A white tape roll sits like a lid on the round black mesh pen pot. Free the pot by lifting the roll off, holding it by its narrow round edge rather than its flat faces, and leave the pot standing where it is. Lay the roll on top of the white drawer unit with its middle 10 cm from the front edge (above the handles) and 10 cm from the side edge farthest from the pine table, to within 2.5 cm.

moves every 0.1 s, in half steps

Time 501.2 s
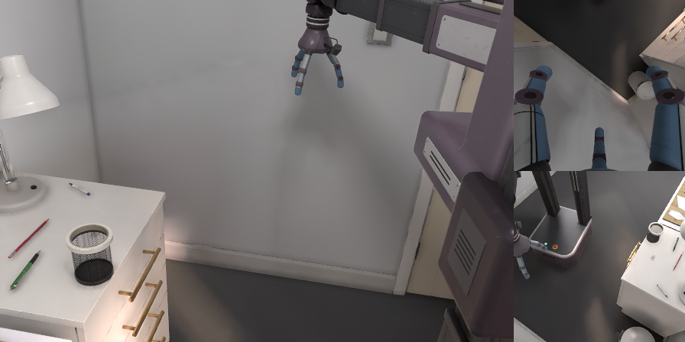C529 R547612578500600500400500500142t500418647i571541647m429541647e560551557

hold
R500504500
R500516500e500516500
R500534500e500534500
R500554500e500548500
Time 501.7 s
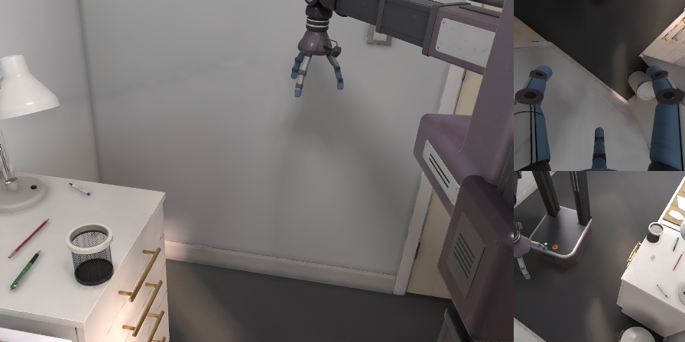C529 R547615578500600500400500500142t500418647i571541647m429541647e560553557

R500568500e500556500
R500570500e500556500
R500568500e500556500
R500568500e500556500
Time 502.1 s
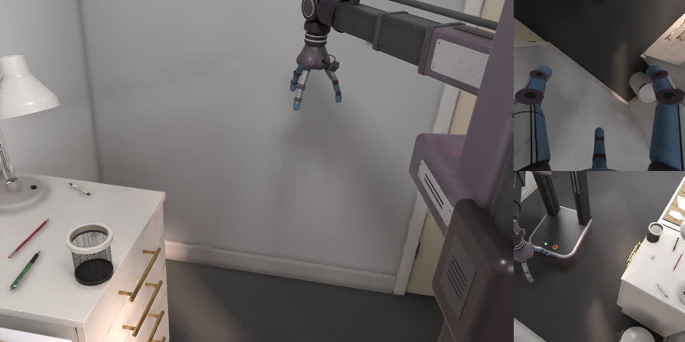C529 R547625578500600500400500500142t500418647i571541647m429541647e560563557

R500568500e500556500
R500560500e500556500
R500546500e500546500
hold
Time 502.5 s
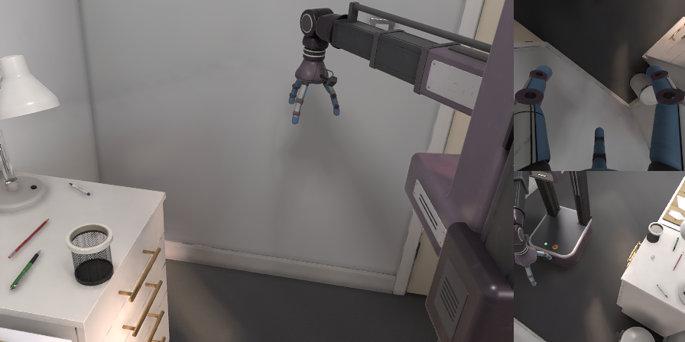C529 R547634578500600500400500500142t500418647i571541647m429541647e560573557

hold
hold
R491500491500498500500t500502500i499499500m501499500
R479500478500496500500t500507500i494497500m506497500
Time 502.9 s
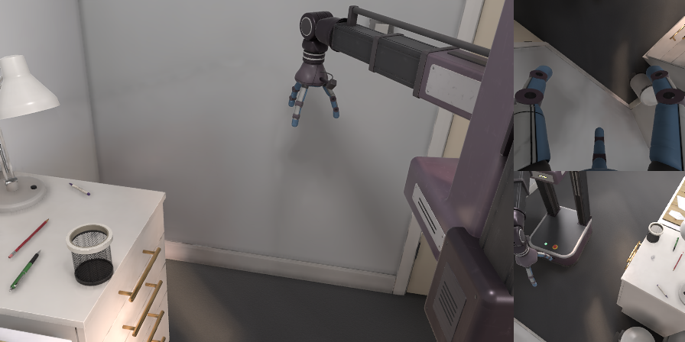C529 R547635578500600500400500500142t500419647i570541647m430541647e560574556

R456500454500490500500t500512500i490494500m510494500
R437500436500486500500t500511500i491495500m510495500
R420500419500480500500t500508499i491495499m509495499
R413500412500478500500t500506500i492495500m508495500
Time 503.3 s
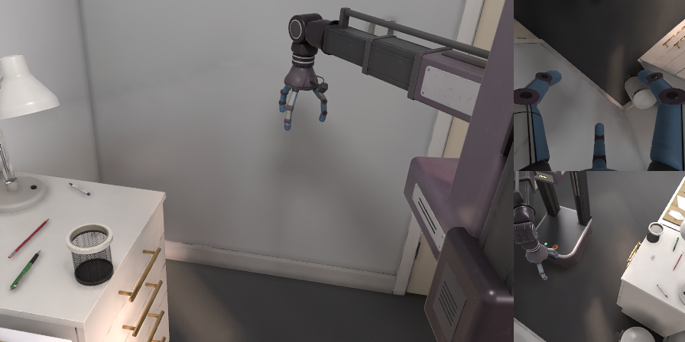C529 R538635569500600500400500493120t500432647i559534647m442534647e552574548

R409500406500478500500t500505500i497498500m503498500
R409500404500478500500t500504500
R409500404499478502500t500502501i490494500m510494500
R408500405499476502500t500497500i499499500m501499500
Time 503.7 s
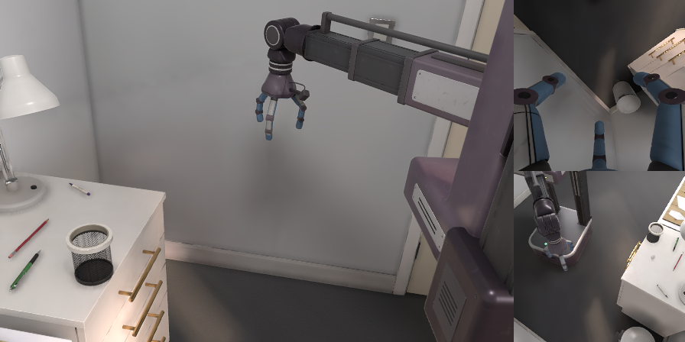C529 R522635552500600501402500479108t500437647i553531647m447531647e539574533

R408500405499476502500t500502500i499500500m500500499
R408500405500478500500m497502500
R408500405500478500500
R408500405500478500500
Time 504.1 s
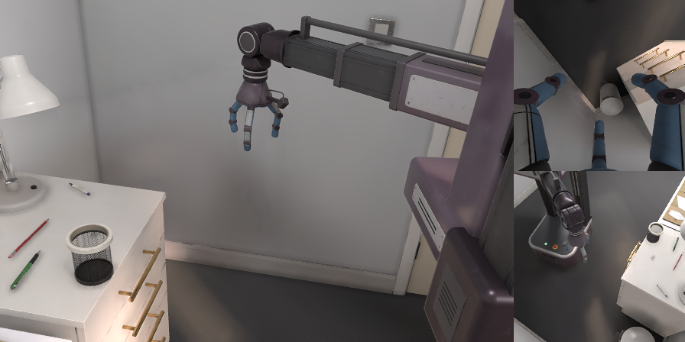C529 R506635535500600501406501466106t500439647i552530647m447531647e525574519

R408500405499478502500
R408500405499478502500
R408500405497478500500
R408500405498478499500
